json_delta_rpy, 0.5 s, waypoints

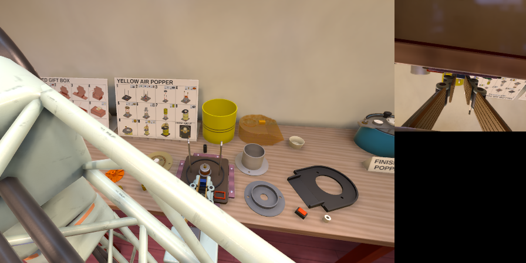R 552 398 40, 100 0 -4, 0 100 1, 22. Base. Camera 202 349 545, 77 13 -62, 14 -99 -3

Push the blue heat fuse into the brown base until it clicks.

{"arm": {"position": {"x": 0.9, "y": -0.7, "z": -3.6}, "rotation": {"roll": -0.1, "pitch": 0.7, "yaw": -0.1}, "grip": 0.00}}
